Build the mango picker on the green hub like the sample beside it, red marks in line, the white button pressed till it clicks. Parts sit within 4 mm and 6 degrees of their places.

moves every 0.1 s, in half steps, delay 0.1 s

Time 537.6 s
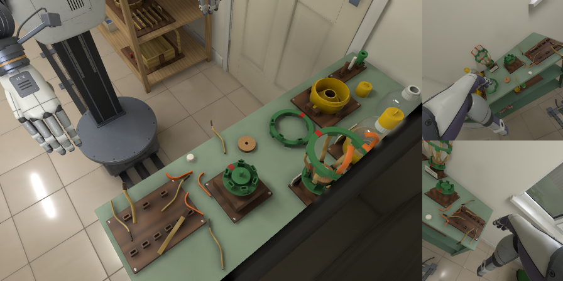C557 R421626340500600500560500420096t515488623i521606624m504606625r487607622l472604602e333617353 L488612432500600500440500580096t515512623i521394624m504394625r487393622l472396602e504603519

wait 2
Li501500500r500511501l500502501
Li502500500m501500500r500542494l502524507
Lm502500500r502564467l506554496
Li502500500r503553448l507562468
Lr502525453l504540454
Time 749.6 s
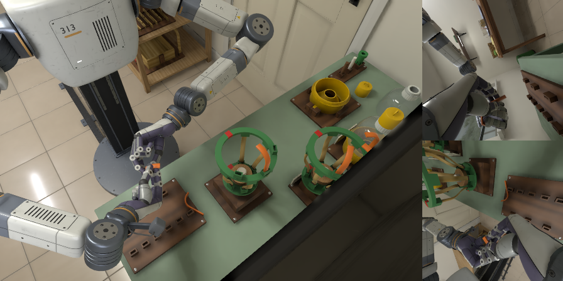C557 R463662331499498600538592502000t515539624i523552626m506553625r490543555l478542550e374631306 L458670335498527404600509500001t515462625i524446626m507445626r490460566l479461560e534649444

Lt509448463i494524485m497526483r500500497l501500497
Lt510446457i493527483m497528481
Lr500500497l501499497
Lt510448458i494528483r500500497l501499497
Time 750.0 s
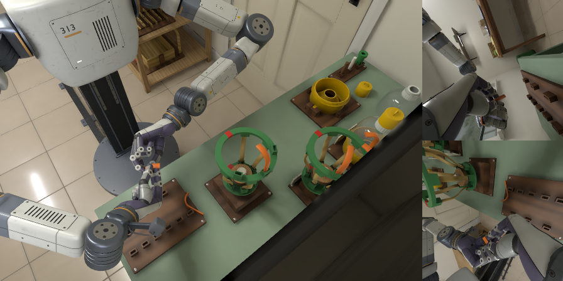C557 R463662331499498600538592502000t515539624i523552626m506553625r490543555l478542550e374631306 L458670335498528404600509500000t515458624i523446625m506446625r490460563l479461557e534649444

hold
Lr500500497l500500498
hold
Rt502530485i496483492m499484490 Lr500499497l500500498
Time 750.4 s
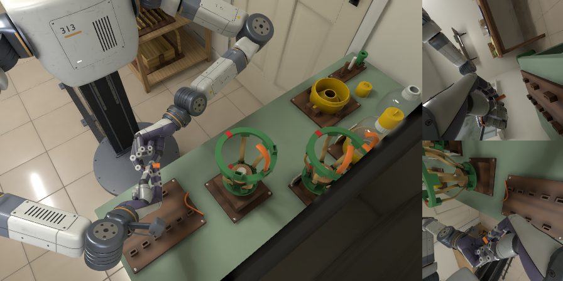C557 R463662331499498600538592503000t515539624i523552626m506553625r490543555l478542550e374631306 L458670335498527404600509500000t515458624i523446625m506446625r490460560l479460554e534649444

Rt500511496i499494498m500494497
Rt500499500i501501500m500501500
Rt500497500i501503500m500503500 Lr500499499l500499499
Rt500496500i500505500m500505500
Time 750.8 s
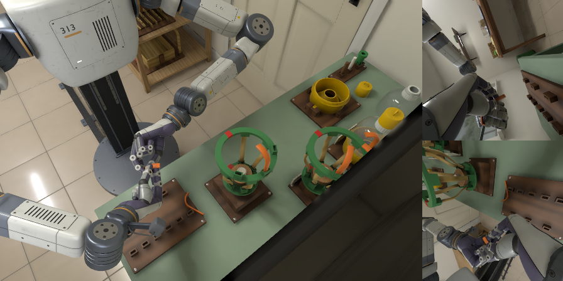C557 R463662331499498600538592502002t515536624i524553626m506554625r490543555l478542550e374631306 L458670335498527404600509500000t515458624i523446625m506446625r490459557l479460552e534649444

Rt500492500i501512500m500510500r500498504l500499504
Ri501510499m500508500r500499503l500499503 Lt510449459r499499499l500499499
Rt500497500i500506499m500505500r500498507l501498506
Rt500501500m500501500r500499503l500499503
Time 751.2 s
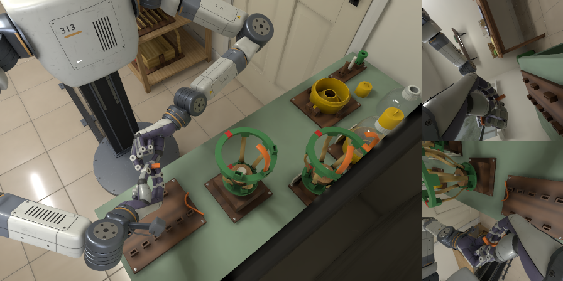C557 R463662331499498600538592502017t515530624i524562626m506562625r490542558l478541553e374631306 L458670335498528404600509500000t515458624i523446625m506446625r490458557l478459552e534649444

Ri500499500r500497504
Rr500499503l500500502
Rr500499503
R500500498
R501500494r500500502l501500502
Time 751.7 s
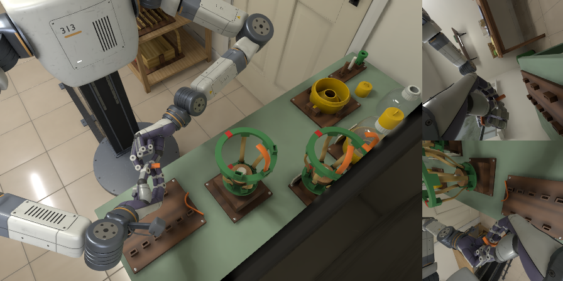C557 R463662331499498600538592502017t515531624i524563625m506563625r490540564l478540557e374631306 L458670335498528404600509500000t515458624i523446625m506446625r490458556l478458551e534649444

R500500488
R501500476r500501501 L499498504
R501498462500502500500e514492500 L501496510
R503490448498504498500e514486500 L509488511498496498500
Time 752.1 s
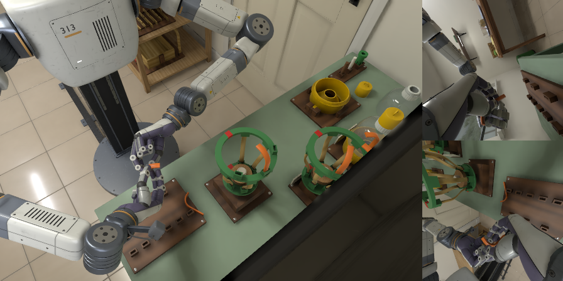C557 R463662328499498600538592502017t515531624i524563625m506563625r490540566l479540559e376630306 L458670336498528404600509500000t515458624i523446625m506446625r490458556l478458551e534649445

R504478436497508496500 L517478506497494494500
R505458428495514491500 L533464494498488488500
R507442426494520487500 L547454480498484484500
R506434434494524485500 L561450467501476480500
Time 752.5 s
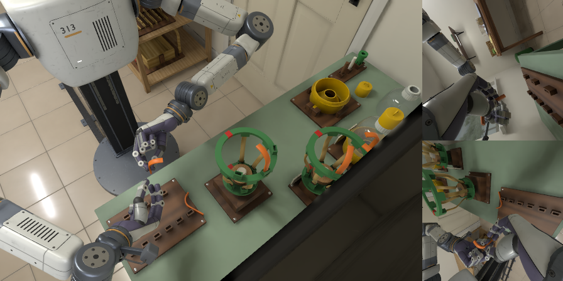C557 R464657315506500600542591497017t515531624i524563625m506563625r490540566l479540559e377627306 L463665336505526404600504506000t515458624i523446625m506446625r490458556l478458551e535649448

R507436444494522485500 L568448458501470478500
R505450460496518487500 L570450457503464480500t509449460m497528480
R503466474497512492500 L570454460502462484500
R502484488 L567456468502460488500
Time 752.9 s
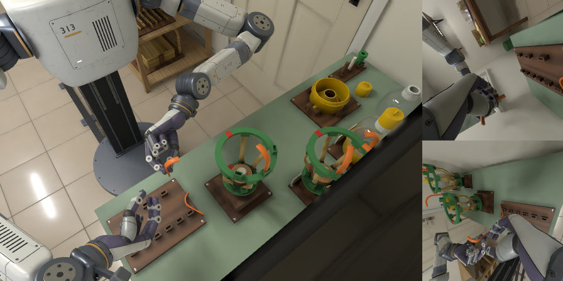C557 R466646305519503598548587488017t515531624i524563625m506563625r490540566l479540559e374624305 L475656329525525406597491523000t515458624i523446625m506446625r490458556l478458551e534649444

L564458472499460490500
L562458476497460494500
L559460479497458496500
L557460483494458499500
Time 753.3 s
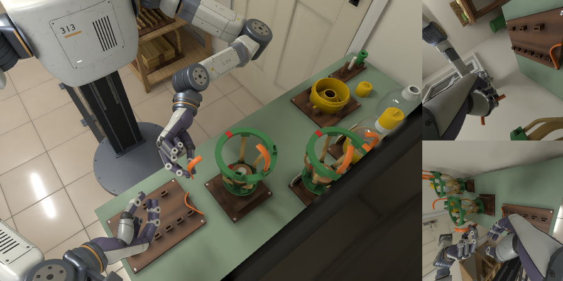C557 R466644304521503598550586487017t515531624i524563625m506563625r490540566l479540559e373623305 L489648323550523416586485548000t515458624i523446625m506446625r490458556l478458551e532650438

R500500500 L554460485492458501500
L552460488490460503500
L547460492490460503500
L545460494487460504500
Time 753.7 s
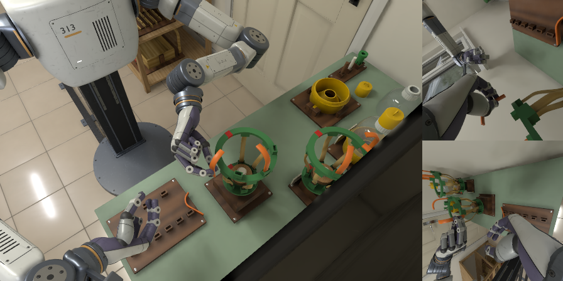C557 R466644304521503598550586487017t515531624i524563625m506563625r490540566l479540559e373623305 L502639321574519435567489573000t515458624i523446625m506446625r490458556l478458551e528653429

L543464495487462506500
L537474497487466506500
L530486500489472505500
L520500501492480503500
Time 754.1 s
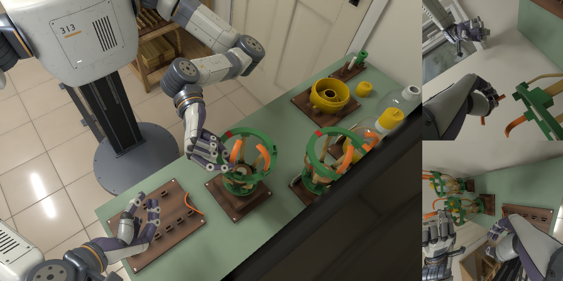C557 R466644304521503598550586487017t515531624i524563625m506563625r490540566l479540559e373623305 L510633321586518452549497587000t515458624i523446625m506446625r490458556l478458551e525654424

L514510500494488501500
L506514499
L502514500
L500510500
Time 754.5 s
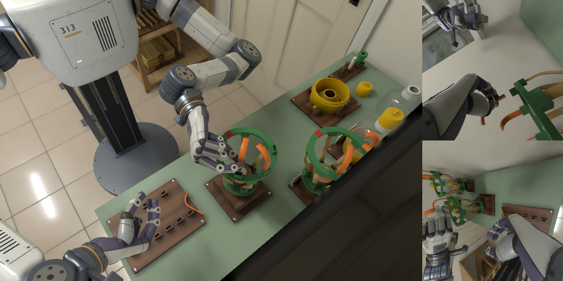C557 R466644304521503598550586487017t515531624i524563625m506563625r490540566l479540559e373623305 L514634321590517460540502591000t515458624i523446625m506446625r490458556l478458551e523656423

hold
hold
hold
L500500500502500500500
L500502502504502499500
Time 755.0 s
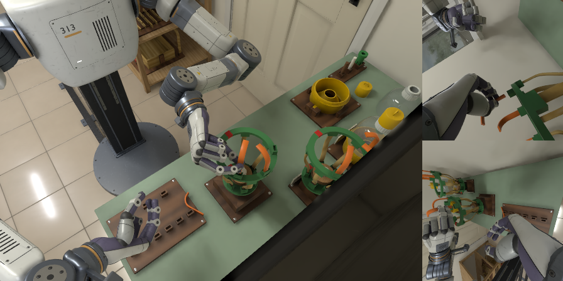C557 R466644304521503598550586487017t515531624i524563625m506563625r490540566l479540559e373623305 L514635321590517460541502591000t515458624i523446625m506446625r490458556l478458551e523657423

L500504502504506497500
L500508502504506497500t508449461
L502508502504504499500
L500510500
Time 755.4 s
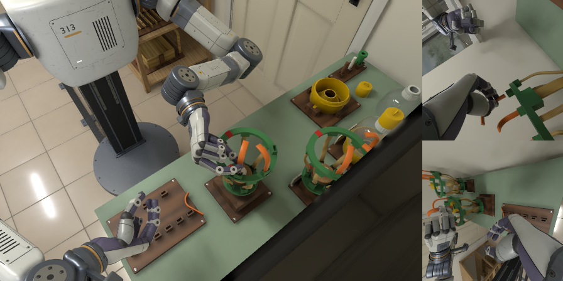C557 R466644304521503598550586487017t515531624i524563625m506563625r490540566l479540559e373623305 L514636321589517458543498590000t515458624i523446625m506446625r490458556l478458551e524656424

L500510500502502500500
L500512500
L500510500
L500512500
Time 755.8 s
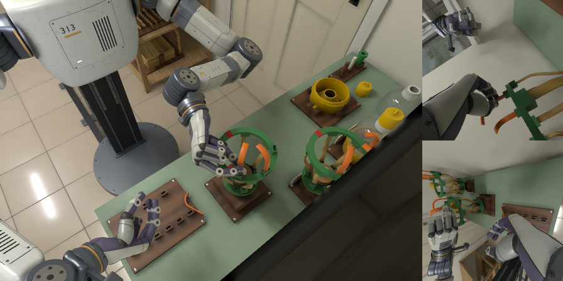C557 R466644304521503598550586487017t515531624i524563625m506563625r490540566l479540559e373623305 L514638321589517457544497590000t515458624i523446625m506446625r490458556l478458551e524657426

L500512500
L500514500
L500510500
L500508500
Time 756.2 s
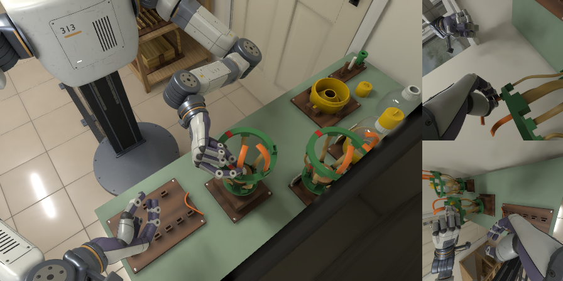C557 R466644304521503598550586487017t515531624i524563625m506563625r490540566l479540559e373623305 L514640321589517457544497590000t515458624i523446625m506446625r490458556l478458551e524658426

hold
hold
hold
R500488498498500498500 Lt505459474i495522488m498522486
R500472498497500496500e494482499 Lt501484494i498508497m499508496
